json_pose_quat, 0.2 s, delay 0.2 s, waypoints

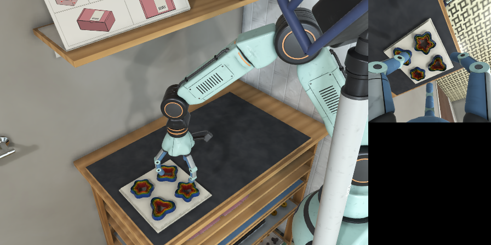R 374 300 1020, 0 0 -100, -50 87 0, 94, tips 0 -55 146, 47 28 147, -48 27 147. Base. Camera -255 777 1823, 61 -49 -62, -64 -77 -3
{"arm": {"position": [0.374, 0.300, 1.020], "rotation": [0.002, 0.257, -0.967, -0.002], "gripper": 0.094, "thumb": [0.000, -0.055, 0.146], "index": [0.047, 0.028, 0.147], "middle": [-0.048, 0.027, 0.147]}, "base": [0.000, 0.000, 0.000]}

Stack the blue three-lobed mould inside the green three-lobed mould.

{"arm": {"position": [0.369, 0.233, 1.045], "rotation": [0.002, 0.254, -0.967, 0.000], "index": [0.047, 0.027, 0.147], "middle": [-0.048, 0.027, 0.146]}, "base": [0.000, 0.001, 0.000]}
